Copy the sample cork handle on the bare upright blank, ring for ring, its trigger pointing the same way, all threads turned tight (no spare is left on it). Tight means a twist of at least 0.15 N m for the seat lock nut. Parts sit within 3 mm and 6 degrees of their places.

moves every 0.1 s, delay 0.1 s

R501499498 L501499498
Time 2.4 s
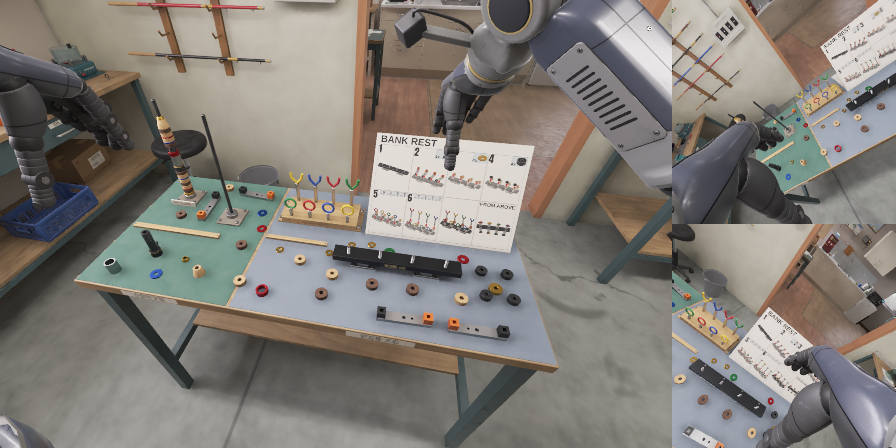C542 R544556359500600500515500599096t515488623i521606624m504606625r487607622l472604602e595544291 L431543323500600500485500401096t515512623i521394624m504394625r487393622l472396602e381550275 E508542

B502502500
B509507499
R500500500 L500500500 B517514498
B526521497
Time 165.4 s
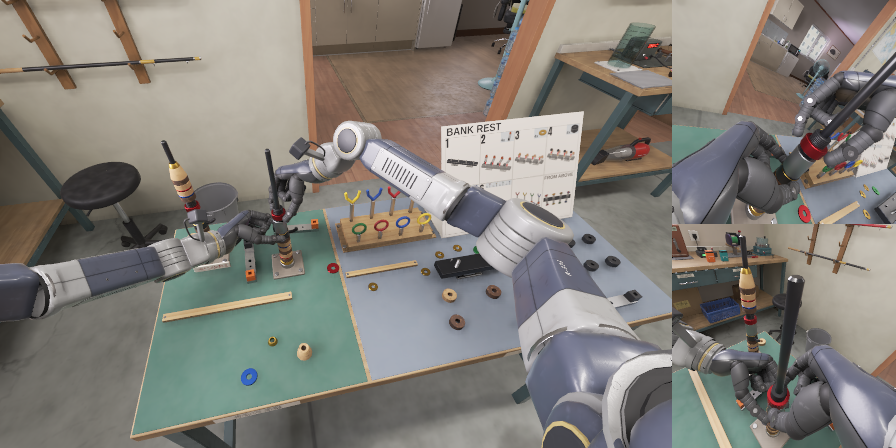C545 R470613371467587462425500566020t515522624i515572626m507543573r490541564l478540557e563579320 L468628370592538509510500400014t516474624i516435626m506455563r490457556l478458550e395565284 E488545

R498499500500471500500r500499502l500500502
R498498499501478500500
R499499498501490500500
R501500498500498500500l501499501
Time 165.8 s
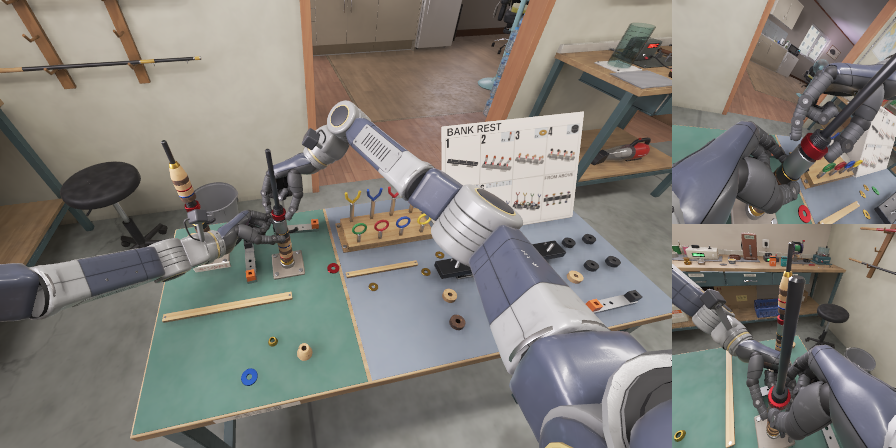C545 R470613371480587454408500540020t515522624i515572626m507543574r490540566l478540559e549575322 L469628370592538509510500400014t516474624i516435626m506455563r490457556l478458550e396565284 E488545

R502499498
hold
R501500499501502500500t500505500i500494500
R501500499500504500500
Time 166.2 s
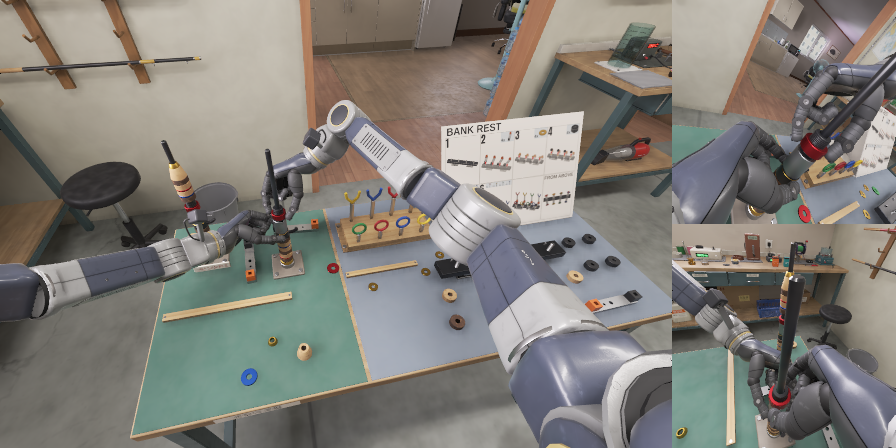C545 R470613371479587455409500542017t515524624i515569626m507543574r490540566l479539560e550576322 L469628370592538509510500400014t516474624i516435626m506455563r490457556l478458550e395565284 E488545

R502499499500510500500t500505500i500494500e517502499
R502499498500519500500t500501499
R503500497500527500500t501508498i501492498m500500499r500500499l500500499
R503500496500532500500t502514497i502487496m500500497r500500497l500500497
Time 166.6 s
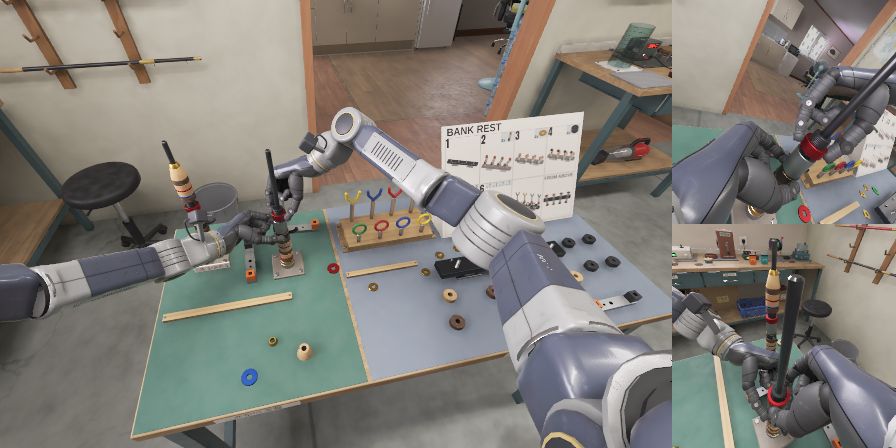C545 R471613371466587463427500568015t514525624i515566626m507543574r490540565l479539559e562579320 L468628370592538509510500400014t516474624i516435626m506455563r490457556l478458550e395565284 E488545

R503499496500534500500t503517496i503484495l501500497
R502499495500534500500t502514497i502486496m500500497r500500497
R500499495500533500500t502515496i502484495m500500497r500500497l501501497e511504495
R500499495500534500500m500500497e496521495
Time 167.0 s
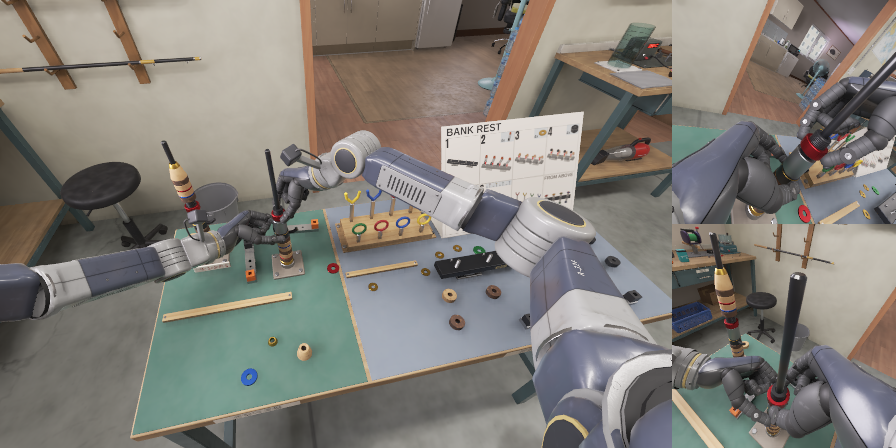C545 R471613371454587482463500593014t514526624i515566626m507544570r490540562l479539556e573579317 L468628370592538509510500400014t516474624i516435626m506455563r490457556l478458550e395565284 E488545

R500500495500538500500m500500497r500500497e485526496
R499499495500541501500m500500497r500500497l500500498e476516501
R498499495500543501500e466506506
R498499495500544500500m500500497r500501497l500500498e455500509
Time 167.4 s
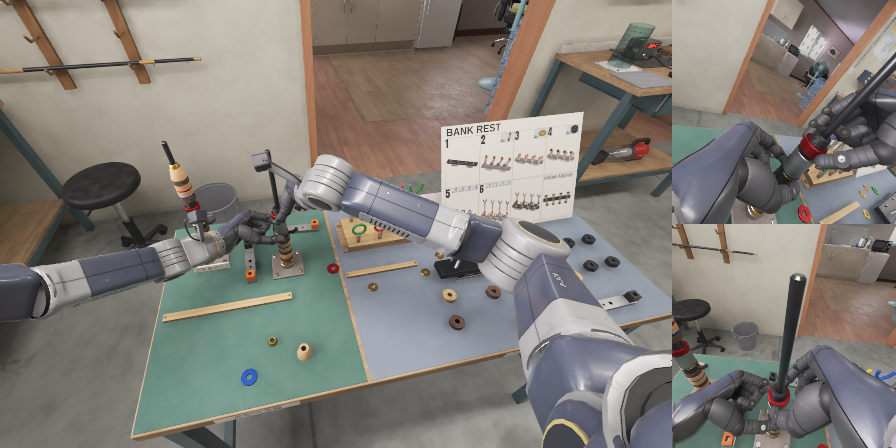C545 R471613370451586511522500598014t514526624i515566625m507544567r491540559l479540553e564586317 L468628370592538509510500400014t516474624i516435626m506455563r490457556l478458550e395565284 E488545

R498499495500545500500e446494509
R497499496500546500500t504515496m500500497l500501499e440489506
R496499497499546499500e435487501
R496499498499541499500m500501498r499501499l500501499e439489495
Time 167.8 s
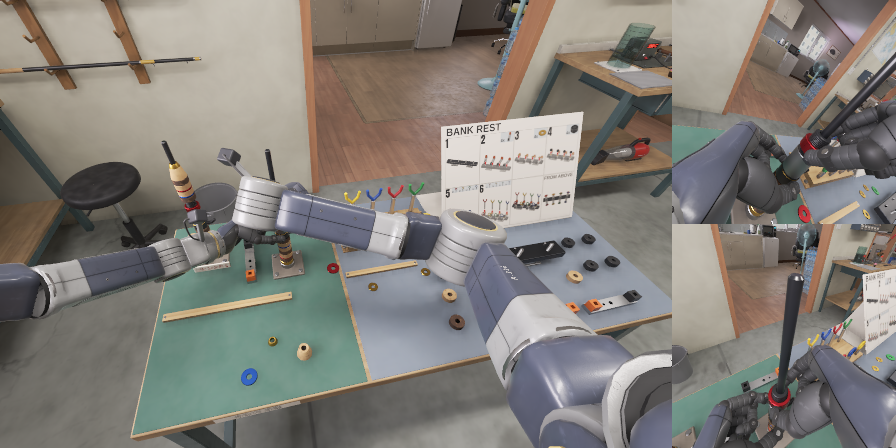C545 R470613370468586539578500563014t513526624i515566625m507544564r491541557l479540552e541583320 L468628370592538509510500400014t516474624i516435626m506455563r490457556l478458550e395565284 E488545

R498499498500525499500
hold
Rr500502499l500501499
hold
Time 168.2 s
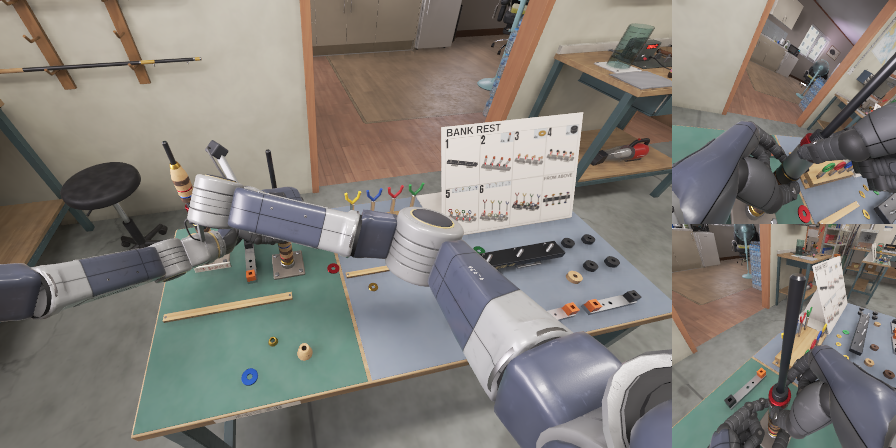C545 R470613370477586545589500545014t513526624i515566625m507545563r490542556l478541551e532582319 L468628370592538509510500400014t516474624i516435626m506455563r490457556l478458550e395565284 E488545

Rt504510498i502489497r500501500
R500499500499497500500t501503499i500497499r500499500l500499501
R501499500499490500500t500499500i500501500
R502500501499480500500t500497500i500502500r500499500
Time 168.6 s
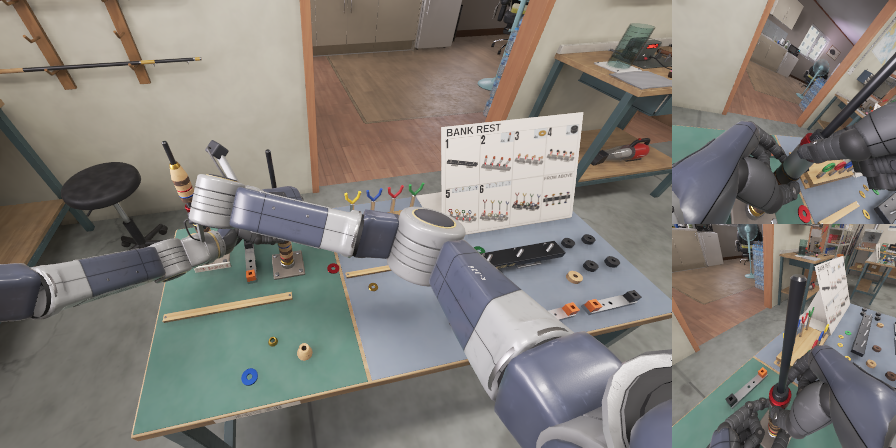C545 R470613370474586544586500551016t513526624i515568626m507545563r490542556l478541551e535582319 L469628370592538509510500400014t516474624i516435626m506455563r490457556l478458550e396565284 E488545

R503500501500471499500t500497500i500502500e540504505
R504500501500464499500
R504500501499459500500e555505498
R503500502499457500500t501500500i500502500m500499505r500498503l500500502e553503494
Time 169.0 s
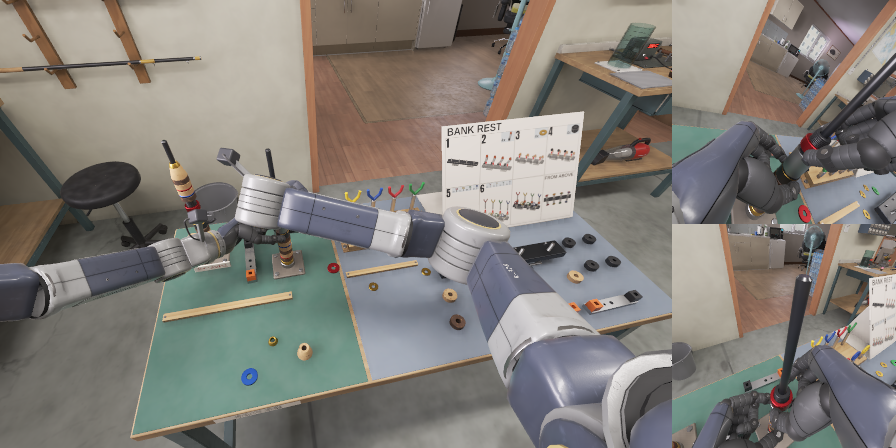C545 R470613370457587525549500587019t513523624i514570626m507545563r490542556l478541551e555584320 L469628370592538509510500400014t516474624i516435626m506455563r490457556l478458550e395565284 E488545

R503500502499457500500i500501500m500498507r500499506l501499503
R502500502499459500500t502500501m499498508r500499505l501498504e536501492
R501499503500460501500m499500506l501499505
R500498503500462501500r500500502
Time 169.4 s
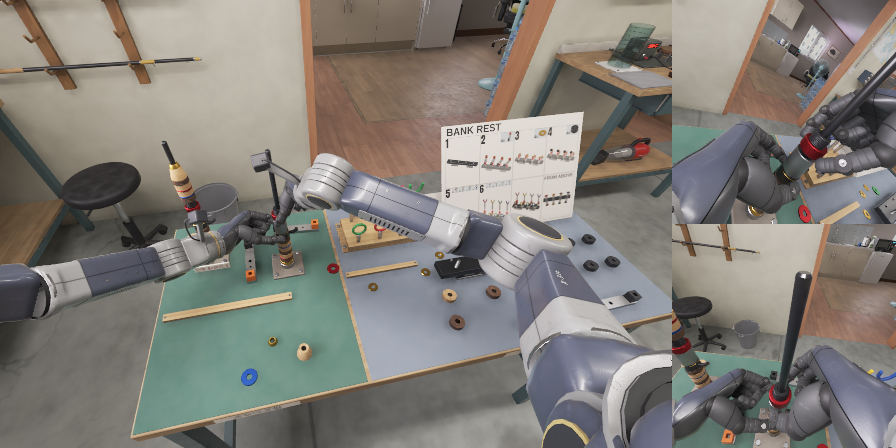C545 R470613370451587494489500599019t514523624i515571626m506542571r490540562l479539556e570584316 L468628370592538509510500400014t516474624i516435626m506455563r490457556l478458550e395565284 E488545

R500498503500465501500m500500502r500500502
R499499503500466501500m500500502r500500502l500500502
R499499503500465500500m500501502r500500502
R498499502500464500500r500500502
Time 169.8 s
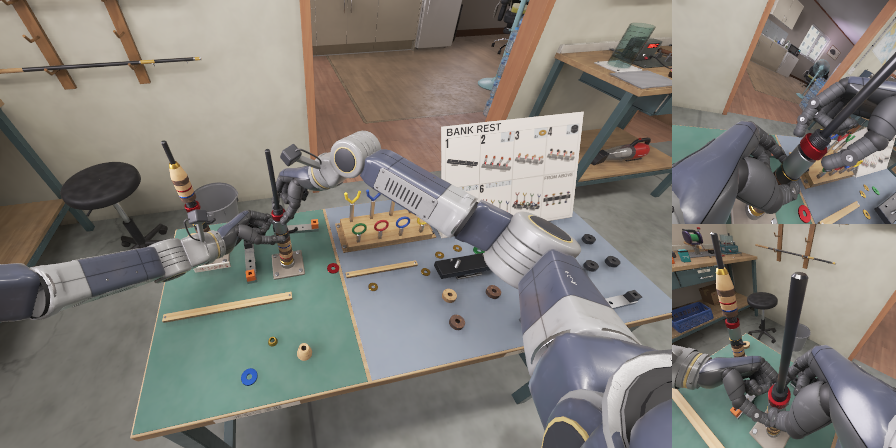C545 R471613371463587467435501576019t515523625i515572626m506543574r490540564l478539559e567583318 L468628370592538509510500400014t516474624i516435626m506455563r490457556l478458550e395565284 E488545

R497499501500467501500r500500502
R497499500500470501500
R498499499500473500500
R499498498501483500500
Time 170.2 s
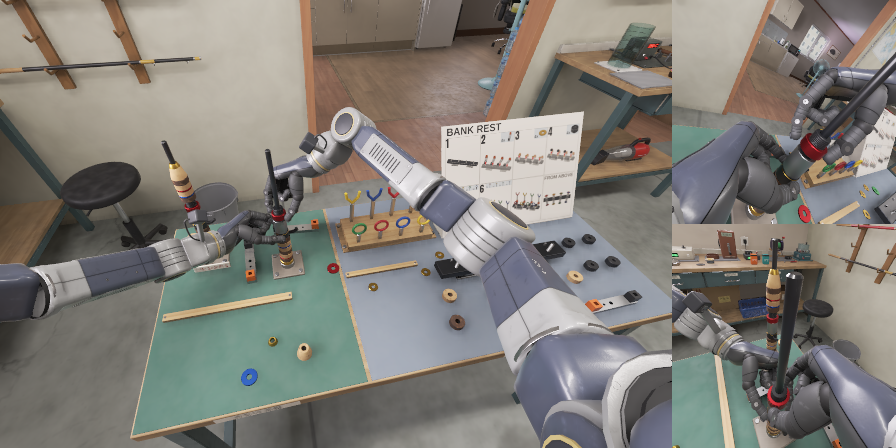C545 R470613371479586454409500542020t515523625i515572626m506544574r490540566l478539559e551578321 L469628370592538509510500400014t516474624i516435626m506455563r490457556l478458550e395565284 E488545

R500499498501494500500
hold
hold
hold
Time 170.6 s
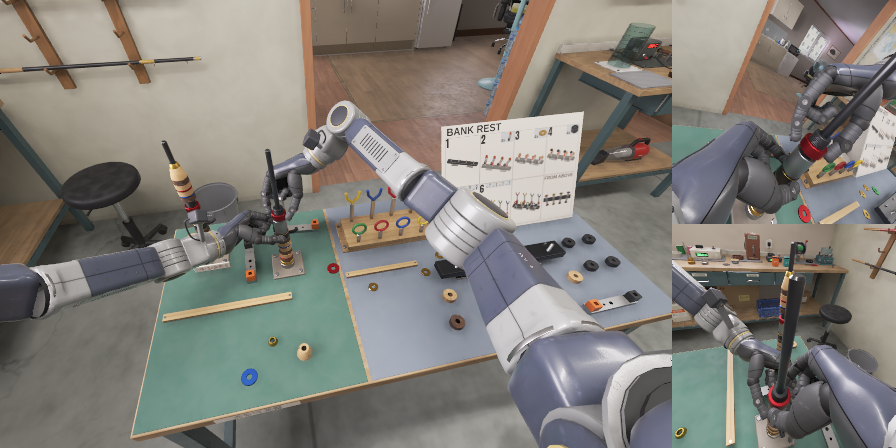C545 R470613371480587454409500540020t515523625i515572626m506544574r490540566l478539559e548577322 L468628370592538509510500400014t516474624i516435626m506455563r490457556l478458550e395565284 E488545

R501499498500500500500 Lt501486496
R501499498500501500500t500506500i500494500
R501499498500504500500e507500500
R502500498500510500500t500506500i500493500
R502500498500518500500t500502499i500497499
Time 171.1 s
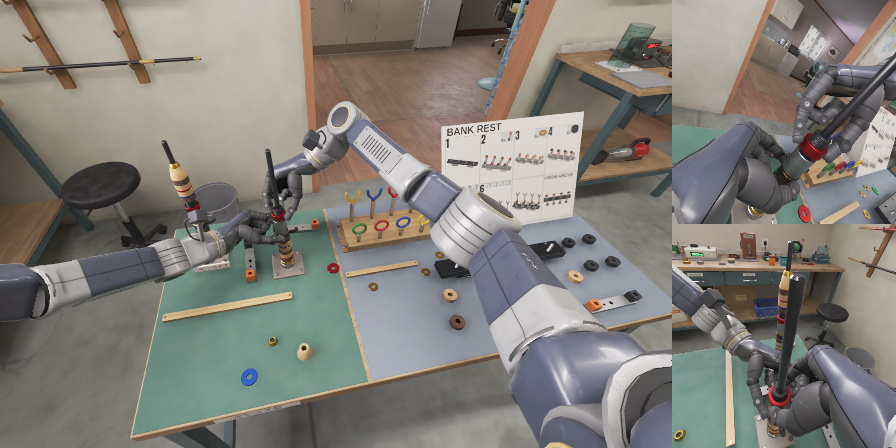C545 R470612371477587456412500547016t515525625i515568626m506544574r490540566l478539559e553578322 L469628370592538509510500400014t516474624i516435626m506455563r490457556l478458550e395565284 E488545

R503500498500526500500t501508498i501492498m500500499r500500499
R503500497500532500500t502514496i502486496m500500497r500500497l501500497
R503500496500536500500t502518495i503483495
R502500495500536500500m500500497r500500497e522508491
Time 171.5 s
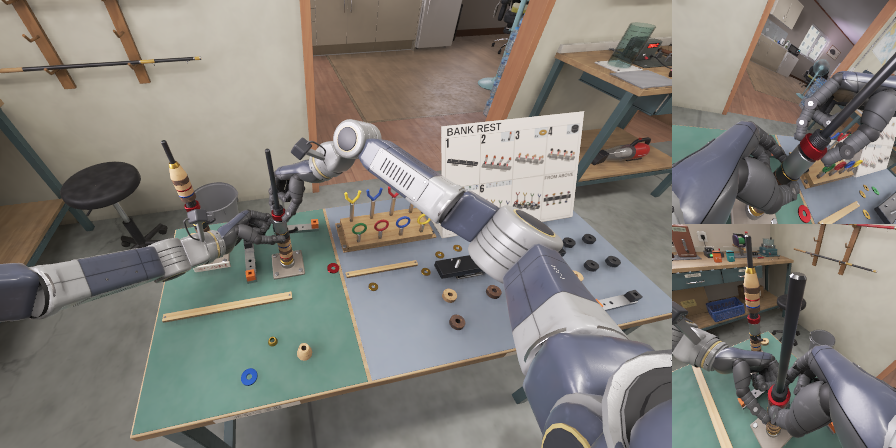C545 R471613371460587471442501581014t515526624i515566626m506544572r490540563l479539557e568583318 L468628370592538509510500400014t516474624i516435626m506455563r490457556l478458550e395565284 E488545

R501499495500536500500m500500497r500500497l501500498e509511493
R500499495500537500500m500500497l500500498
R500499495500538500500m500500497r500500497l500500498
R499499496500539500500t503516496m500500497r500500497l500500498
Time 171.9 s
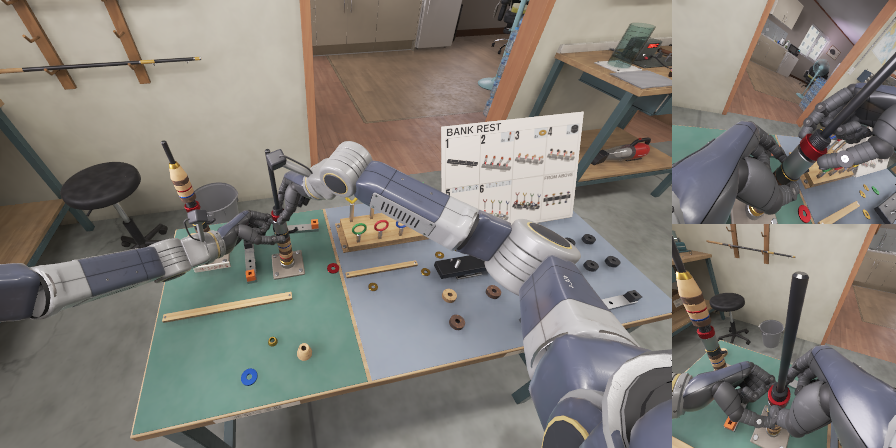C545 R471613370451587496493500600013t514527624i516567626m506544568r490540560l479539555e570587316 L468628370592538509510500400014t515474624i516435626m506455563r490457556l478458550e395565284 E488545

R499499496500542500500
R498499496500544500500m500500497r500501498l500501498e456497509
R497499496501545500500e447493508
R497499496501546499500e439492504
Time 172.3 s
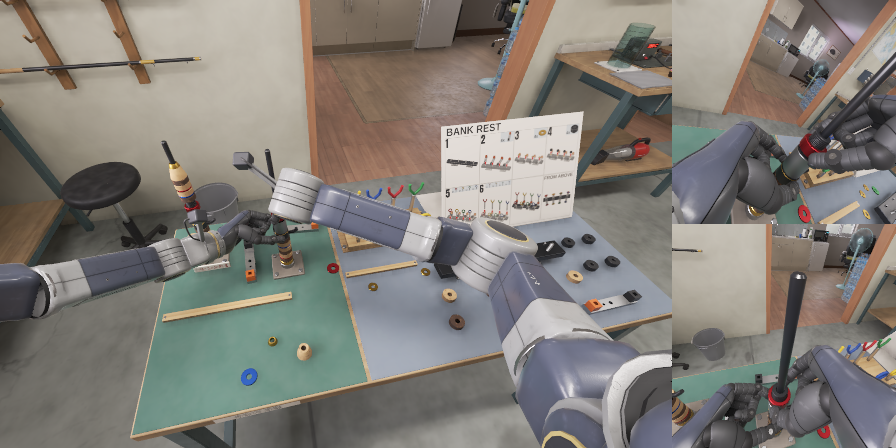C545 R470613370460586531561500580014t514527624i516566626m506544565r491541558l479540552e553587319 L468628370592538509510500400014t515474624i516435626m506455563r490457556l478458550e395565284 E488545

R497499498500546499500t504517496i502484495m500501498r499501499l500501499e435491499
R497499498500540500500
R498498498500523500500
Rt505516496r500501499l500501499
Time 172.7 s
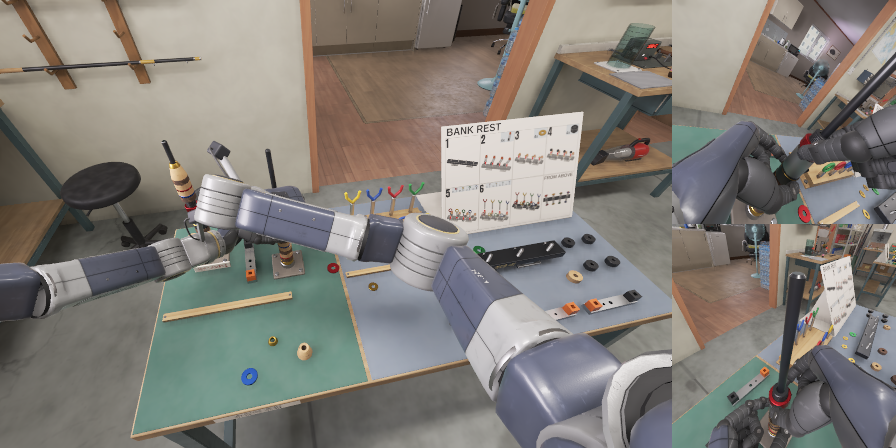C545 R470613370477586545589500545014t513527624i515567626m506545563r490541557l478541552e532584318 L469628370592537509510500400014t516474624i516435626m506455563r490457556l478458550e396565284 E488545

hold
hold
R501499500499497499500t503510497i501489497
R501499500499491499500t500502500i500497500
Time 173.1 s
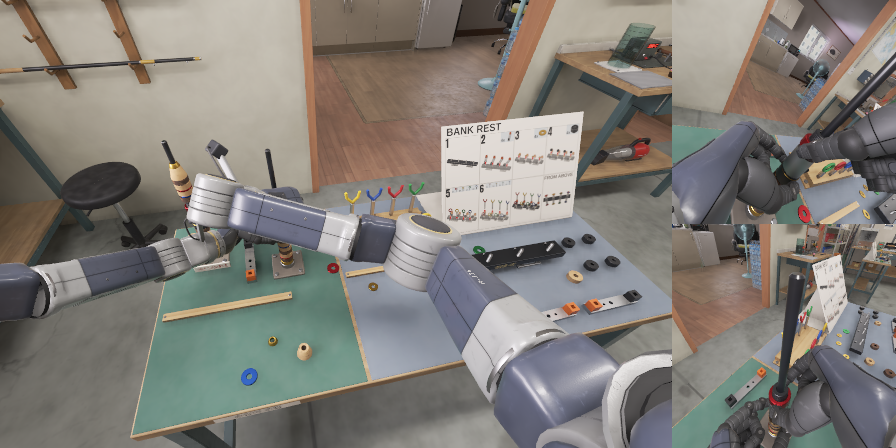C545 R470613370477586545589500546014t514527624i515567625m506545563r490542556l478542551e532584318 L469628370592538509510500400014t516474624i516435626m506455563r490457556l478458550e395565284 E488545

R502499501500481500500t500499500i500501500
R503499502500472500500t500498500i501502500e539503505
R503500502499464499500t500497500i500503500
R504500501499459499500i500503500
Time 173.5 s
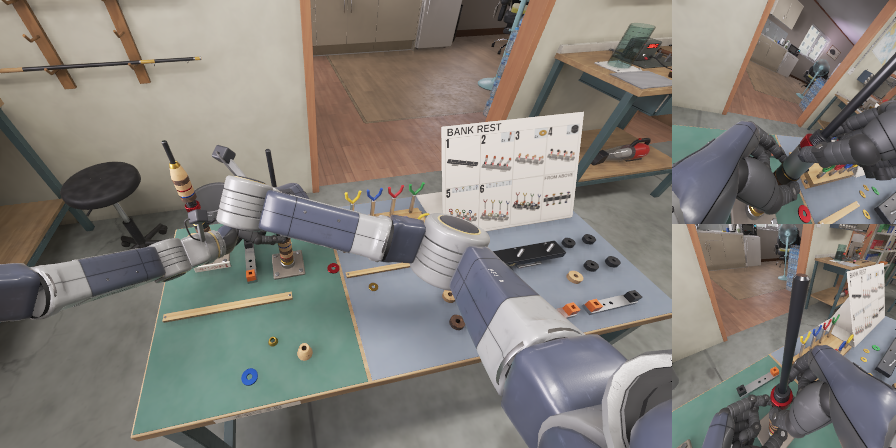C545 R470613370462587532564500577018t514524624i515570626m506545563r490542556l478542551e548586319 L469628370592538509510500400014t516474624i516435626m506455563r490457556l478458550e395565284 E488545

R504500501500457500500t500498500e553505495
R502500502500457500500e547501493
R501499503499457500500m500499505r500499504l500500503
R501499503499458500500t501500500m500500506l500499504
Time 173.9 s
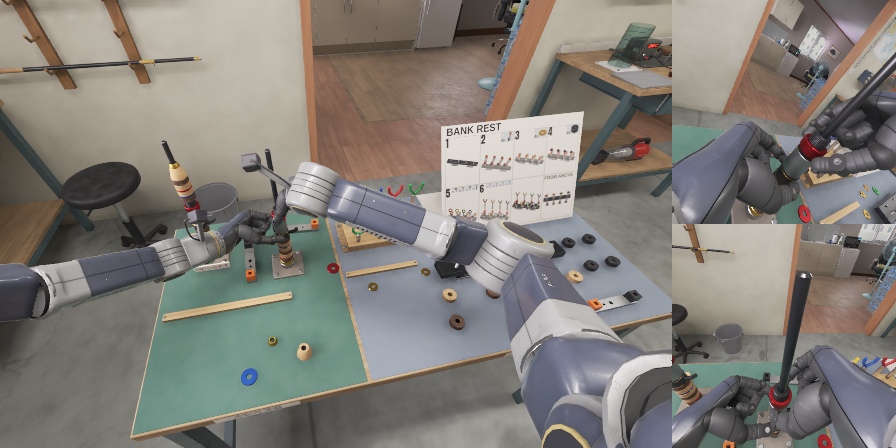C545 R470613370451587502505500600021t514522624i515572626m506545564r490542557l478542551e567587316 L468628370592538509510500400014t516474624i516435626m506455563r490457556l478458550e395565284 E488545

R501498503500461501500i500499500m500500506r500499507l501498506e514493499
R500498504500463501500m500500506r500499505l500499503
R500499504500464501500t501500500m500500502r500499505
R498498503500464501500m500500502r500500502l500500502
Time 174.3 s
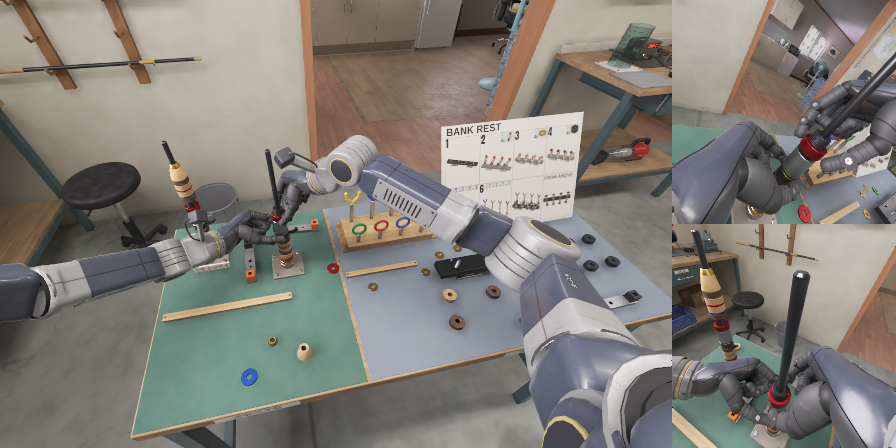C545 R471613371457587475450501587020t514522624i515571626m506544571r490540564l478540556e569585316 L468628370592538509510500400014t516474624i516435626m506455563r490457556l478458550e395565284 E488545

R498498501500465500500m500500502r500500502
R497499500500467500500
R497499500500470501500
R498499500501474501500m500500502
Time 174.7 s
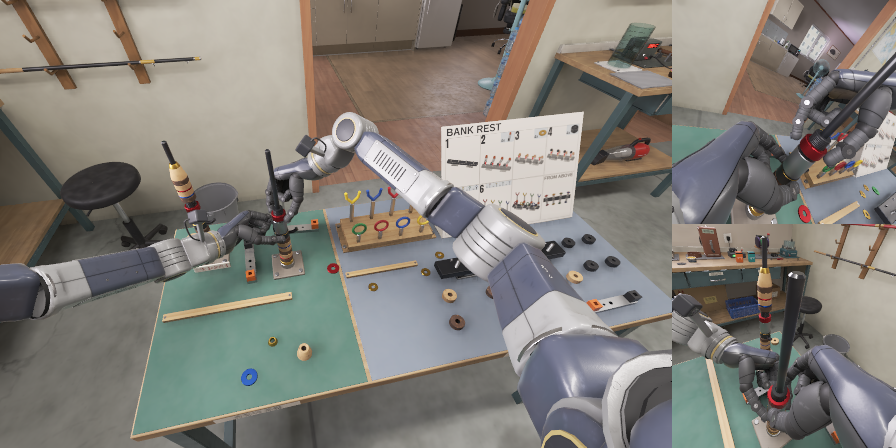C545 R470613371474586457415501553020t515522624i515571626m507544573r490540566l478540558e554581321 L468628370592538509510500400014t516474624i516435626m506455563r490457556l478458550e395565284 E488545

R499499499501484500500l500499501
R500499498
R502499498500499500500l501499501
R502499498
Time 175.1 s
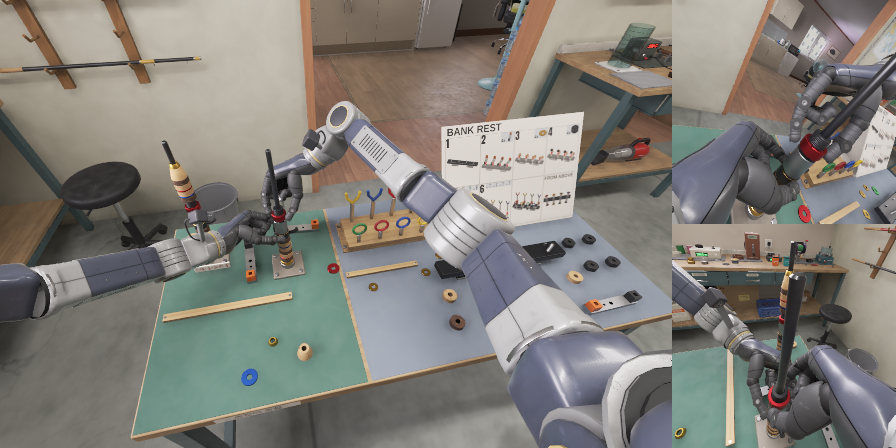C545 R470613371480587454408500540020t515522624i515571626m507544574r490540566l479539559e548577322 L468628370592538509510500400014t516474624i516435626m506455563r490457556l478458550e395565284 E488545

hold
R500499499500501500500t500504500i500494500
R501499499500503500500t500505500i500493500
R501500498500507500500t500505500i500493500
R502500498500515500500t500502499i500497499e525510497
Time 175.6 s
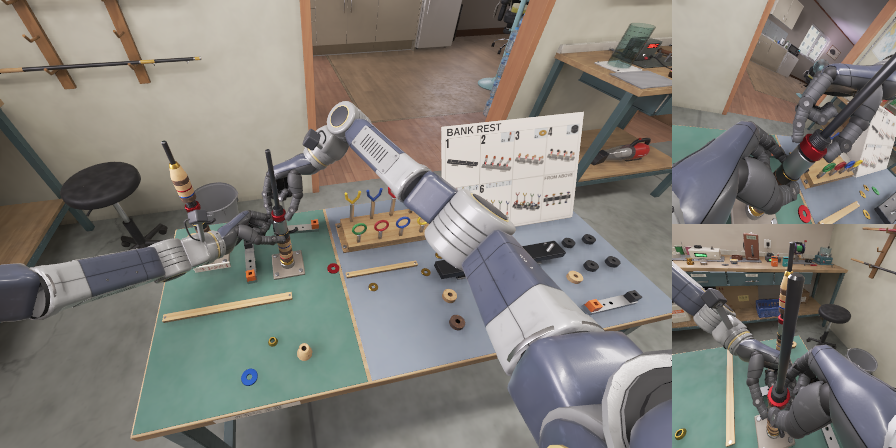C545 R470613371478586455410500543016t515524625i515567626m507544574r490540566l479539559e550579321 L469628370592538509510500400014t516474624i516435626m506455563r490457556l478458550e395565284 E488545

R503500498501523499500t501508498i501491497m500500499r500500499l500500499
R504500497500530500500t501514497i502486496m500500497r500500497l500500497
R503500496500535500500t502517496i503483495
R502500495500536500500i503484495m500500497r500500497e526510490
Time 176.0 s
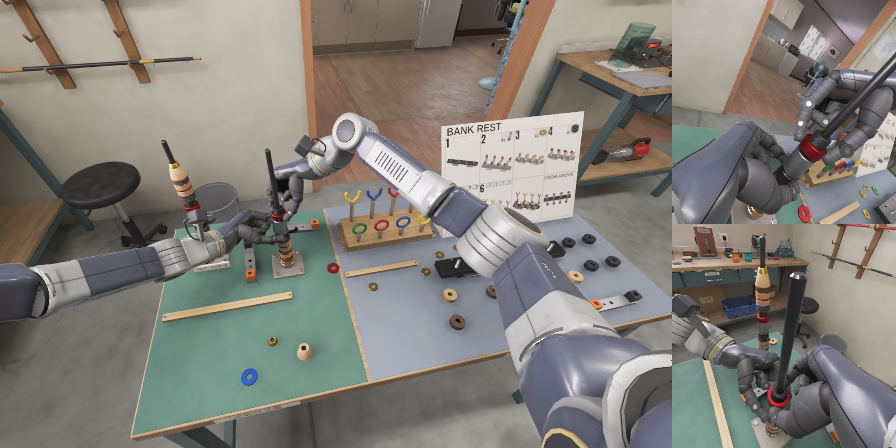C545 R471613371464587466432501573015t515525624i515566625m507544573r490540564l479539558e566584318 L468628370592538509510500400014t515474624i516435626m506455563r490457556l478458550e395565284 E488545

R501500494500536501500m500500497r500500497l501501498e511519489
R500500494500538501500m500500497l501501498e499521491
R500499495500539500500m500500497r500500497l501501498
R499499495500540500500m500500497r500500497l500500498
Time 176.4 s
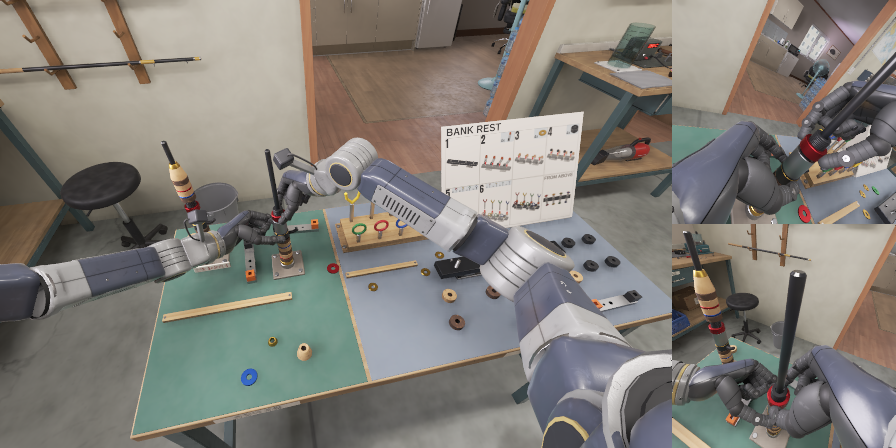C545 R471613370451587494489500599014t514526624i516566626m507544569r490540561l479540555e568591314 L468628370592538509510500400014t515474624i516435626m506455563r490457556l478458550e395565284 E488545

R498499495500543500500 Lt503486497i502517495
R498499495500545500500t503516496m500500497r500501497l500500498e458498508
R497499495500545500500e450492509
R497499496500545499500m500500497l500501498e443486508
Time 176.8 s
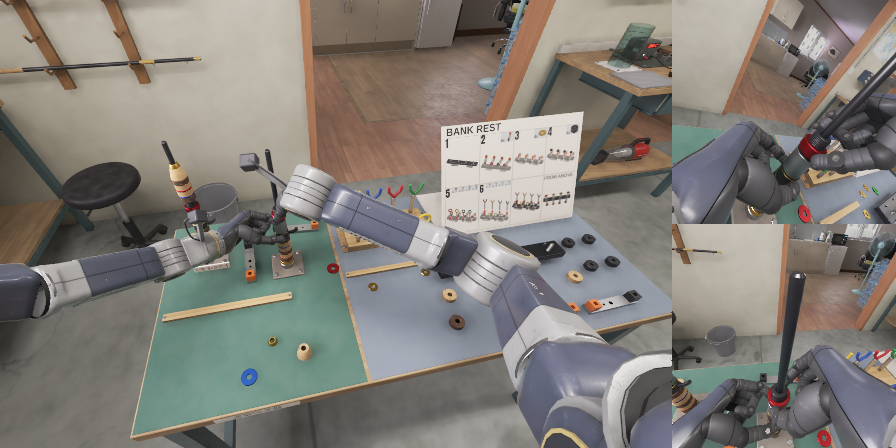C545 R471613370455586522544500590014t514526624i516566625m507544566r490541558l479540553e553591317 L468628370592538509510500400014t516474624i515435626m506455563r490457556l478458550e395565284 E488545

R496499497500545499500e438484503
R496499497500542500500t504516496i502484495m500501498r499501499l500501499e439485497
R497499498500527500500
hold
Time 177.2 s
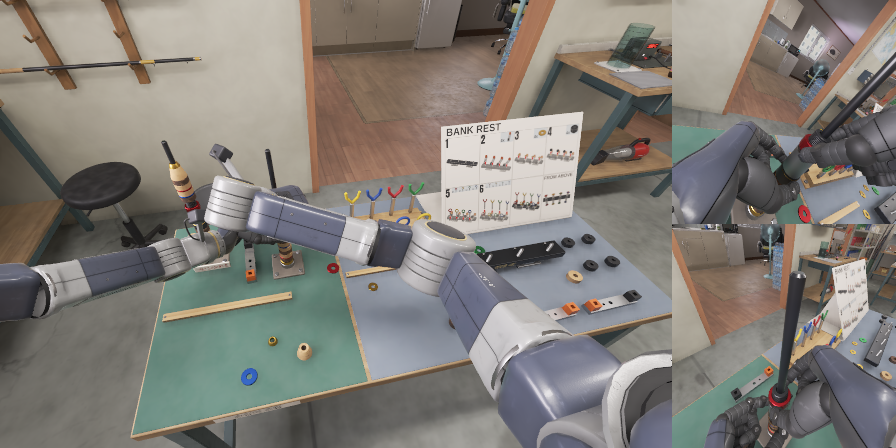C545 R470613370475586544588500548014t513526624i515566625m507545563r490541556l478541551e532586317 L468628370592538509510500400014t516474624i515435626m506455563r490457556l478458550e396565284 E488545

R500499500499502499500t505515496r500502499l500501500
hold
hold
R500499500500496500500t504511498i502487497
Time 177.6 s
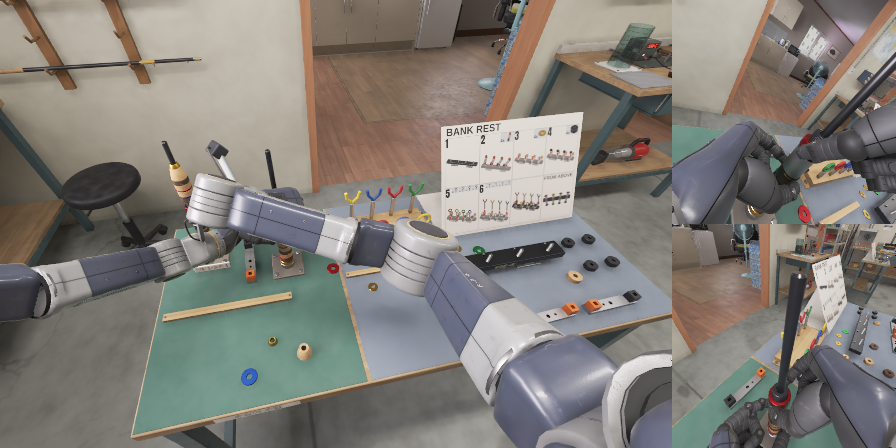C545 R470613370478586545590500544014t514526624i515566625m507545563r490543556l478542551e530586317 L468628370592538509510500400014t516474624i515435626m506455563r490457556l478458550e395565284 E488545

R500499500500491500500t501504499i500496499r500499500
R501499501500481500500t500499500i500501500
R502499501499472499500t500498500i500502500
R503500501499464499500t500497500i500502500e548505503 Lt501486497
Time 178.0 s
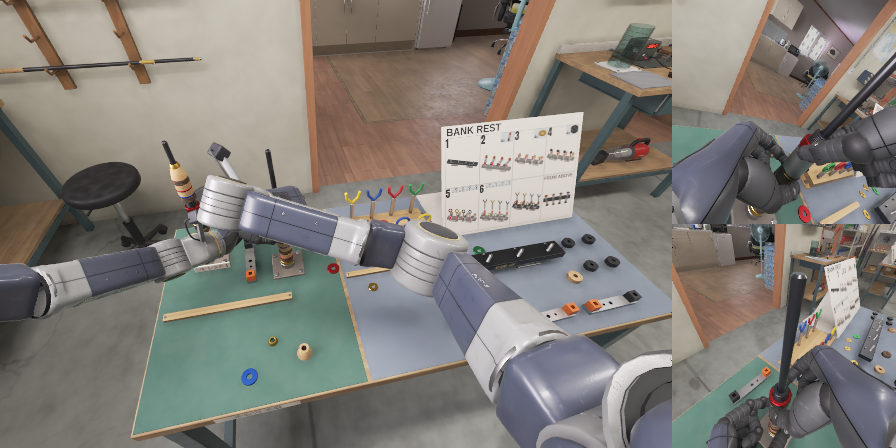C545 R470613370469586540578500562017t514525624i514568626m507545563r490542556l478542551e541588318 L469628370592538509510500400014t516474624i515435626m506455563r490457556l478458550e396565284 E488545

R503500501500459500500
R504500502500457500500t500498500
R503500502499457500500t501500500i500502500m500499504r500499502l501498502e546502493
R501500502499457500500t501500500m500498507r500498506l500499503
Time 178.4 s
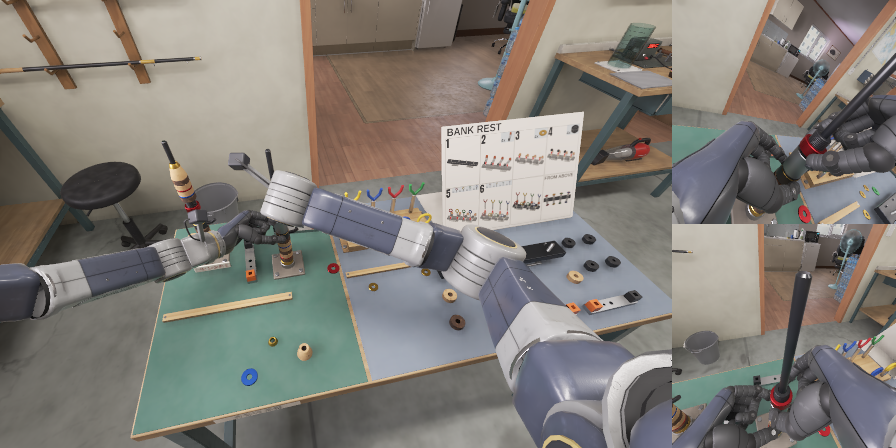C545 R470613370452587510521500598020t514523624i514570626m507545563r490542556l478542551e562590316 L468628370592538509510500400014t516475625i515435626m506455563r490457556l478458550e395565284 E488545

R501499503500458500500m500498507r500499505l500499504
R501498503500460500500m499500506l500499503
R500498503500462501500m500500502r500500502l501498504
R499499504499463501500i500499500m500500502r500500502
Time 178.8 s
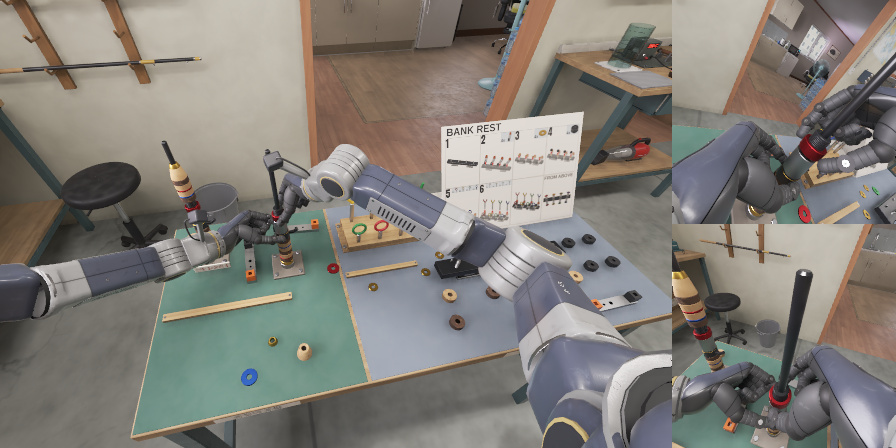C545 R471613370454587484468500595020t514523624i515572626m506543571r490541561l478540555e569588315 L468628370592538509510500400014t516475625i515435626m506455563r490457556l478458550e395565284 E488545

R498499503499463500500m500500502r500500502l501499504
R498498501500464501500r500500502l500500502
R498498500500467501500m500500502r500500502
R498499500501470501500m500501502r500500502
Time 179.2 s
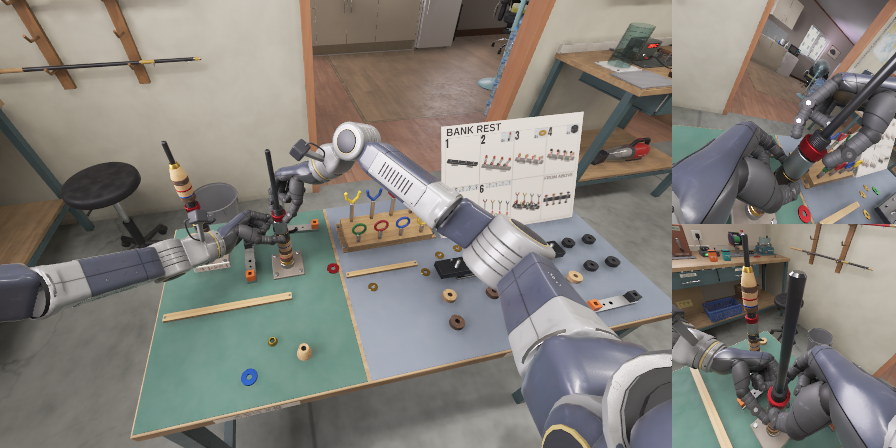C545 R471613371470586460420501560019t514523624i515571626m506543573r490541564l479539559e557584319 L468628370592538509510500400014t516475625i515435626m506455563r490457556l478458550e395565284 E488545

R497499499501475501500
R499499498500486500500
hold
hold
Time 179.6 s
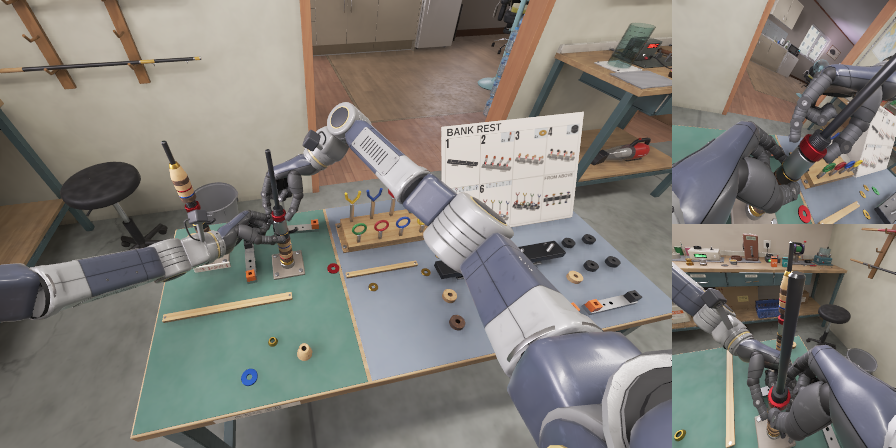C545 R470613371480586454408500540020t514523624i515571626m507544575r490541565l478539559e547578321 L469628370592538509510500400014t516475625i515435626m506455563r490457556l478458550e396565284 E488545

hold
hold
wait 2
R501499498
hold
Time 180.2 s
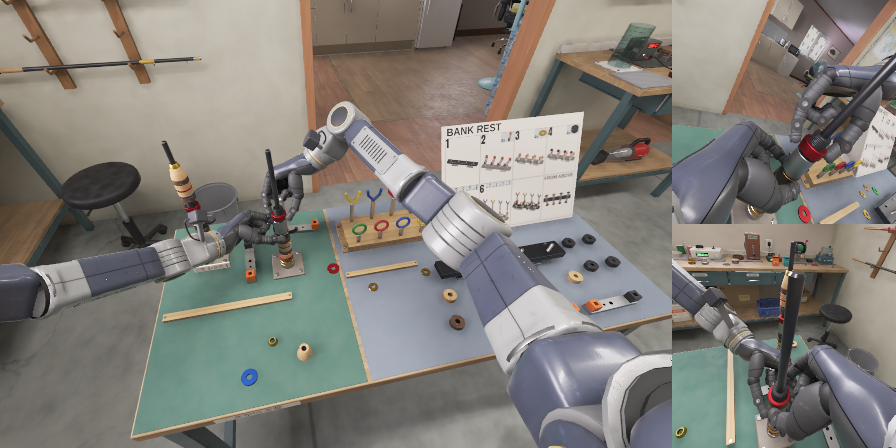C545 R470613371480586454408500540020t514523624i515571626m507544575r490541565l478539559e547578321 L469628370592538509510500400014t516475625i515435626m506455563r490457556l478458550e395565284 E488545

hold
R501499498501503500500i500496499
R501499498501507500500t500504500i500493499 Lt500486497
R502500498500515500500i500494500e524510497
R503499498500523500500i500498500
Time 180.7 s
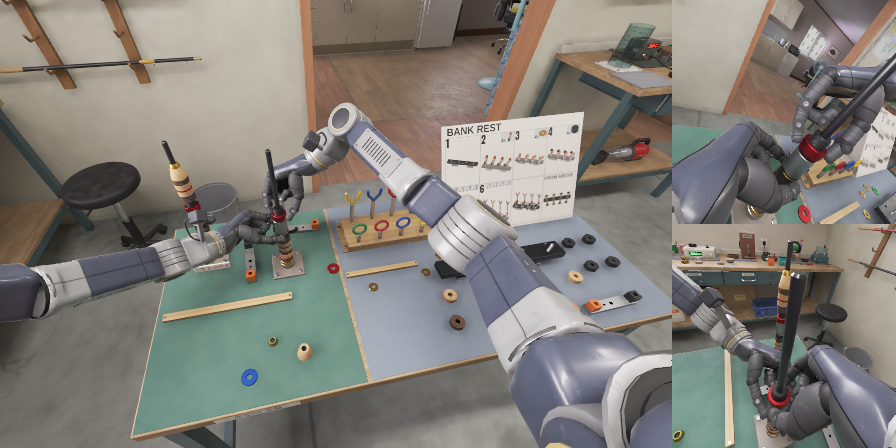C545 R470613371477587456412500547017t514524624i515567625m507544575r490541565l478539559e554581321 L469628370592538509510500400014t516475625i515435626m506455563r490457556l478458550e395565284 E488545

R504500496500531500500t501502499i501497499m500500499
R503500495500537500500t502508498i502491497m500500497r500500498l501500499
R501499494500539501500t502513497i502485496r500500497l501500497e520522486
R500499494500539501500t502514497i502485496m500500497e505526487
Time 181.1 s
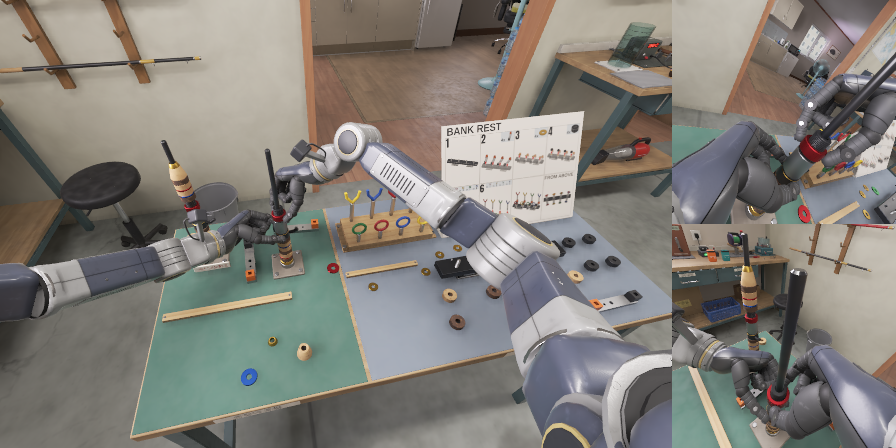C545 R471613371457587476451500587014t514526623i515567625m507544572r490541564l479539558e568589315 L468628370592538509510500400014t515475625i515436626m506455563r490457556l478458550e395565284 E488545

R500499494500540500500i502485496m500500497r500500497l501500497e496518492
R499499494499541500500m500500497r500500497l501501498e487510498
R498499495500542500500t503513497m500500497l501501498e476505503
R498498495500544500500m500500497r500500497l500500498e465500507
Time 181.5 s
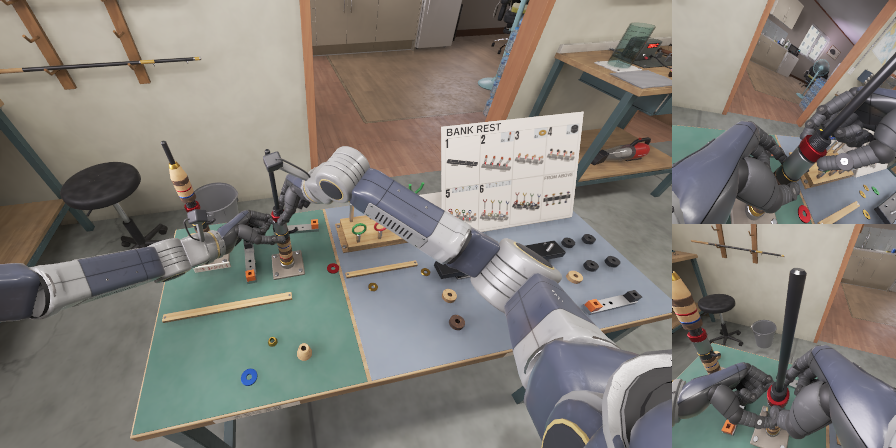C545 R471613370450587501502500600014t514526624i515566625m507544569r490541561l480539555e563595313 L468628370592538509510500400014t515475625i515436626m506455563r490457556l478458550e395565284 E488545

R497498495500545500500e455496508
R496499495500545500500m500500497r500501497l500500498e448489509
R496498496500546500500e442483507
R496498497500546499500t505514497m500500497e437482501
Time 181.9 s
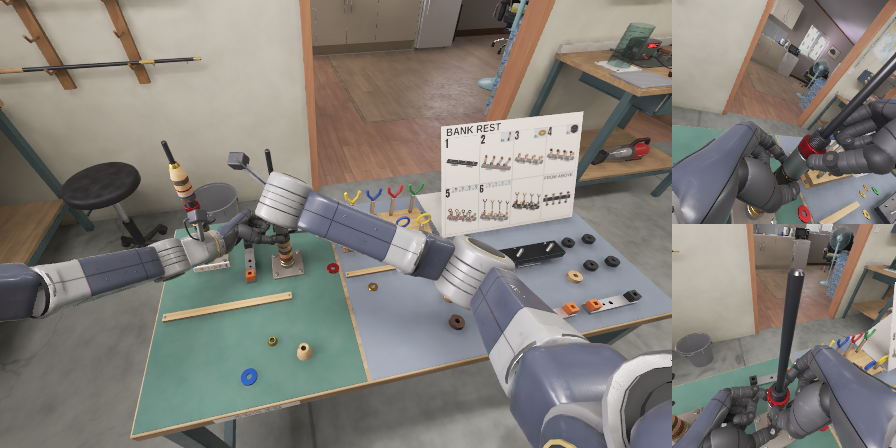C545 R471613370460586531563501577014t513526624i515566625m507544566r490541558l479540553e543591317 L468628370592538509510500400014t515475625i515435626m506455563r490457556l478458550e395565284 E488545

R496498498500537499500m500501498r499501499l500501499
R498498498500519499500
hold
Rt505513497m500500499r500501499l500501499
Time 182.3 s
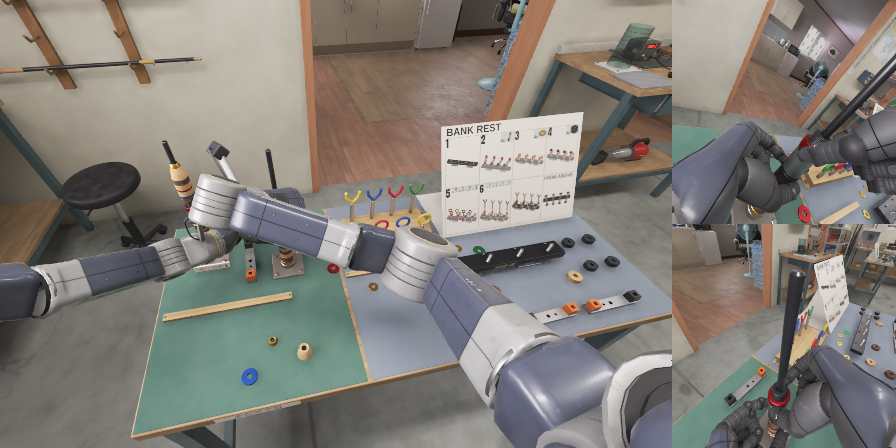C545 R471613369477586545589500545014t513527624i515567625m507545563r490542557l479541552e530588316 L469628371592538509510500400014t515474625i515435626m506455563r490457556l478458550e396565284 E488545

hold
R500499500500499500500t503507499i501492498
R500499501500495500500t500501500i500499500m500500501r500499500l500499501
R501498501500488499500t500499500i500501500m500500501r500499501
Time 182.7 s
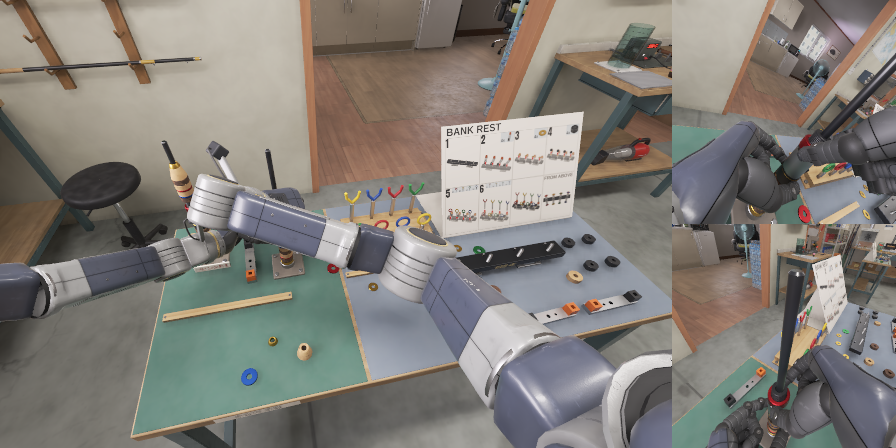C545 R471613369476586545589500546015t513526624i515567625m507545562r490543556l478541551e532589316 L468628370592538509510500400014t515474625i515435626m506455563r490457556l478458550e395565284 E488545

R501499501499477499500t500498500i500503500
R503500501499468500500t501498500e542508503
R504500501500462500500
R504500501500458500500e552507497
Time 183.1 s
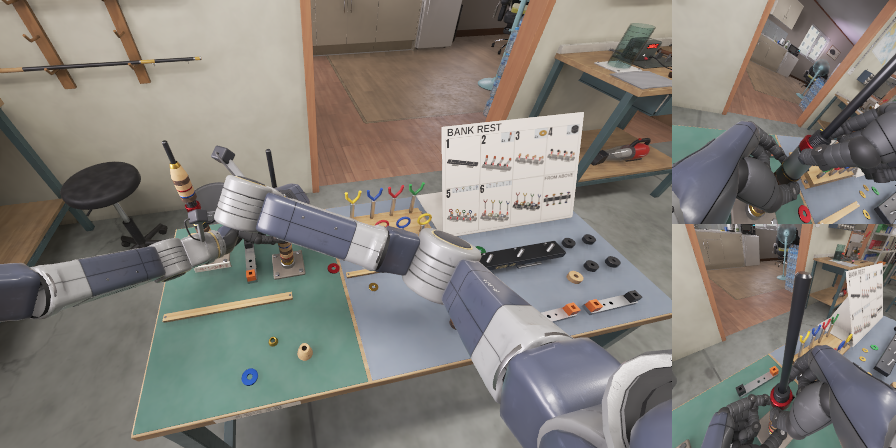C545 R471613370460586530559500581019t513523624i515570625m507545563r490542557l478540552e548592316 L469628370592538509510500400014t515474625i515435626m506455563r490457556l478458550e395565284 E488545

R503499502499457500500e549504495
R502500502499457500500t501500500i500501500m500499504r500499502l501500502
R501500502500456500500m500499506r500498503l500500503
R501499503500457500500m500499507r500499506l500499503e521493498
